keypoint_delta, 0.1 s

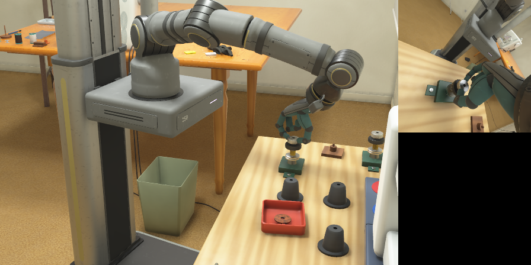R 211 479 1100, 0 100 -1, -67 1 74, 12, tips 15 22 90, 15 56 92, 6 37 53. Base. Camera 544, 0 38 92, 100 0 0

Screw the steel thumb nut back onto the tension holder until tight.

R499502498481501505520500498t502508497i501491497m500500501 B500500500
